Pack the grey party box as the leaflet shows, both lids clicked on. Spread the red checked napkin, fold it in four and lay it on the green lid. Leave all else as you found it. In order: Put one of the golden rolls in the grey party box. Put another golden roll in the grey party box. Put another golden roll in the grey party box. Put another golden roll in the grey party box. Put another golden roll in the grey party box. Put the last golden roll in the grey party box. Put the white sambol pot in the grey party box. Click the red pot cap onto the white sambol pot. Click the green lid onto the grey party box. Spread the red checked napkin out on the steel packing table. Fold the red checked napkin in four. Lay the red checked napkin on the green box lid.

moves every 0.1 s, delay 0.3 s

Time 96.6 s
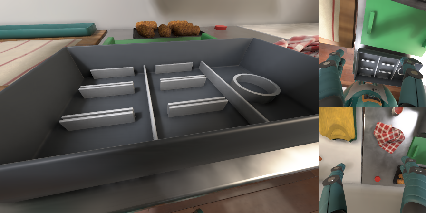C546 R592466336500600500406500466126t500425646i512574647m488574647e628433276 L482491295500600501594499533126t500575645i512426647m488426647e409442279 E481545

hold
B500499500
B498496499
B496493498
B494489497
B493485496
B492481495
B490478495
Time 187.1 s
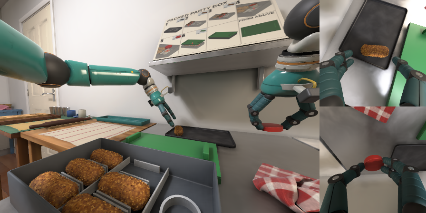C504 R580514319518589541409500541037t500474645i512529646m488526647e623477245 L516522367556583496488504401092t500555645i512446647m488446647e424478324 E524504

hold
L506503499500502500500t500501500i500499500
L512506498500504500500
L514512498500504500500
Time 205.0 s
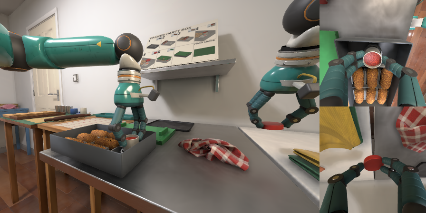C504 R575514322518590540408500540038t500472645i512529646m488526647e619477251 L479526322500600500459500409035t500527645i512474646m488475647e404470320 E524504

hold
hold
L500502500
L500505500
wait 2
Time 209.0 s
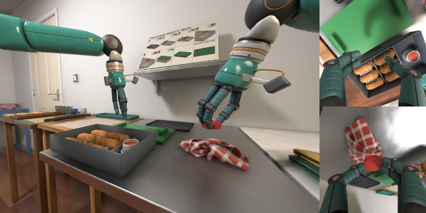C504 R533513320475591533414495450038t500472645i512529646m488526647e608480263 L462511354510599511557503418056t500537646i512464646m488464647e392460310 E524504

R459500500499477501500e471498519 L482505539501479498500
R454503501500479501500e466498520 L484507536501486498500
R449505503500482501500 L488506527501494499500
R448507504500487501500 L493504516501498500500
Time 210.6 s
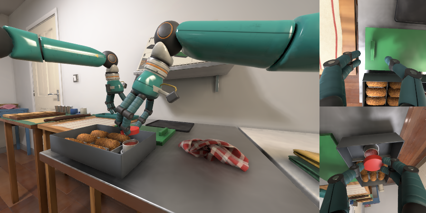C504 R481517322458590509460491409038t500472645i512528646m488526646e569482283 L449514381509598519591500458056t500537646i512464646m488464647e395464313 E524504

R500512501
R500509500
R500508500
R500508500
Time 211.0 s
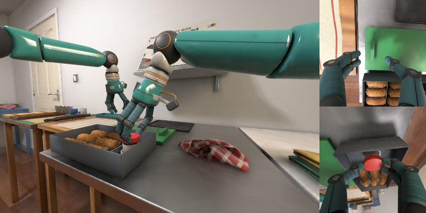C504 R481523322460591508460491409038t500472645i512528646m488526646e568484282 L449514381509598519591500458056t500537646i512464646m488464647e395464313 E524504

R500509500499500499500t500518495i500484495m500486496
R500508500t500517495i500485496m500487496
R501507500t500518495i500484496m500486496
R501507500t500521493i500482495m500484495
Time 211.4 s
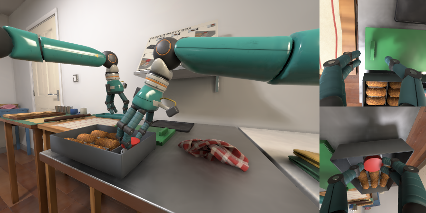C504 R481526322460591508460491409038t500472645i512528645m488526646e568486282 L449514381509598519591500458056t500537646i512464646m488464647e395464313 E524504

Rt500523492i500480494m500482494
Rt500524491m500481494
Ri500479494
R501507500t500524492
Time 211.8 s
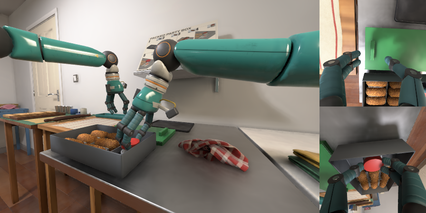C504 R481527322460591508460490409038t500472645i512528645m488526646e568487282 L449514381509598519591500458056t500537646i512464646m488464647e395464313 E524504

R501509500
R501511500
R501512500
R501513500t500525490i500481495
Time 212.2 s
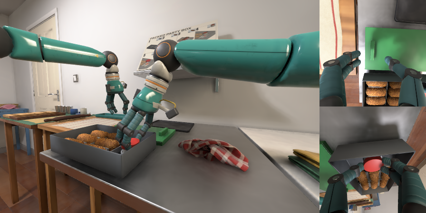C504 R481527322459591508460490409037t500473645i512528645m488526646e568487282 L449514381509598519591500458056t500537646i512464646m488464647e395464313 E524504

hold
hold
R501508500
R501503500
R501497500
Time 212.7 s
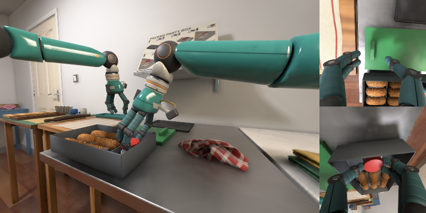C504 R481527322459591508460489409037t500473645i512528645m488526645e568488282 L449514381509598519591500458056t500537646i512464646m488464647e395464313 E524504

R500492500
R500488500e500489502
R500487500t500521493i500482496m500482495
R500492500t500516495i500486497m500486496
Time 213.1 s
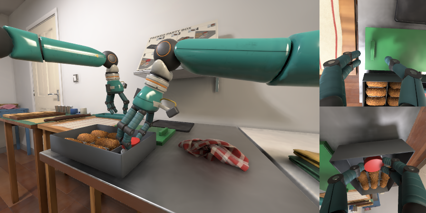C504 R481526322460591507460490409037t500474645i512529646m488526646e568487282 L449514381509598519591500458056t500537646i512464646m488464647e395464313 E524504

hold
Ri500485497
hold
R500501500
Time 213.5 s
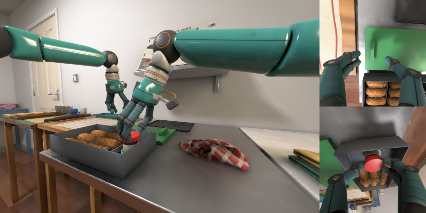C504 R481522322460592508460490409037t500474645i512529646m488526647e568483283 L449513381509598519591500458056t500537646i512464646m488464647e395464313 E524504

R500503500497500500500
R500505501494500500500
R500506501
R500507501498500500500
R500508500
R500508500
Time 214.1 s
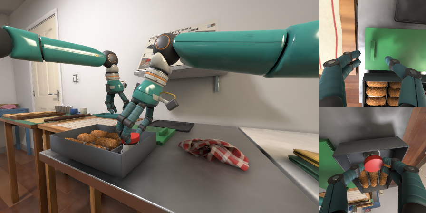C504 R481523322460592504460486409037t500473645i512529646m488526647e567484283 L449514381509598519591500458056t500537646i512464646m488464647e395464313 E524504

R500508500
R500508500
R500510500t500517495i500484496m500485496
R500512500t500520493i500482495m500483494
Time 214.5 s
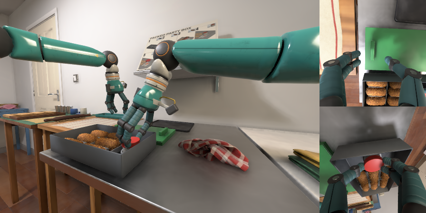C504 R481526322460592502460485410037t500473645i512529646m488526647e566486283 L449514381509598519591500458056t500537646i512464646m488464647e395464313 E524504

R500512500t500522492i500480494m500481494
Rt500524491
Ri500480495
R501511500
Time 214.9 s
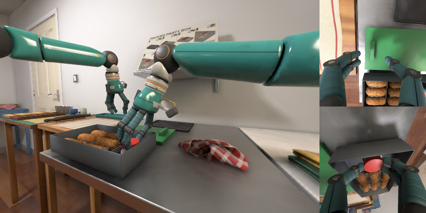C504 R481527322459591502460485410037t500474645i512529646m488526646e567487283 L449513381509598519591500458056t500537646i512464646m488464647e395464313 E524504

hold
R501508500500500498500
R501505500
R500503500
R500500500
R501497500
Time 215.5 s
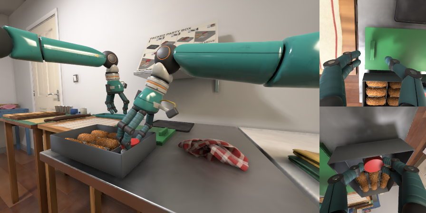C504 R481527322459591502460484410037t500474645i512529646m488527645e567487282 L449514381509598519591500458056t500537646i512464646m488464647e395464313 E524504

R500495500
Rt500521493i500482496m500482495
R500498500t500516495i500486497m500486496
hold
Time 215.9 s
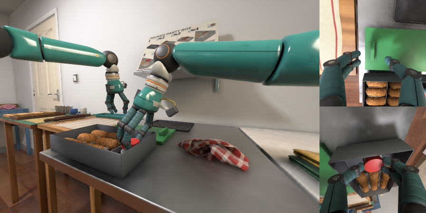C504 R481526322460592501460484410037t500474645i512529646m488526646e566486282 L449514381509598519591500458056t500537646i512464646m488464647e395464313 E524504

hold
R500498500
R500496500
R500494500
